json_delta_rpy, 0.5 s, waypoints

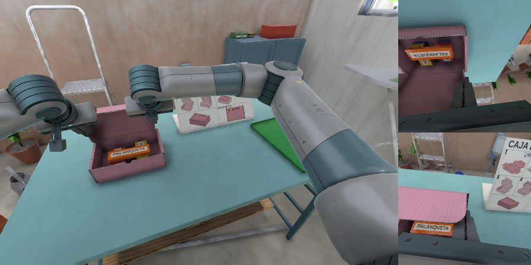R 693 -59 965, 64 -4 -77, -8 -100 -1, 2. L 695 159 965, 64 3 -77, -6 100 -2, 2. Base. Head -21 37. Camera 134 -30 1313, 74 -28 -61, -35 -94 0

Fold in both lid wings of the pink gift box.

{"right": {"position": {"x": -16.3, "y": 0.5, "z": -38.7}, "rotation": {"roll": -0.4, "pitch": -24.2, "yaw": 0.6}, "grip": 0.00}, "left": {"position": {"x": -18.6, "y": -0.3, "z": -37.2}, "rotation": {"roll": -0.2, "pitch": -24.1, "yaw": 0.5}, "grip": 0.00}, "base": {"forward": 0.0, "left": -0.1, "turn_left": 0.0}}
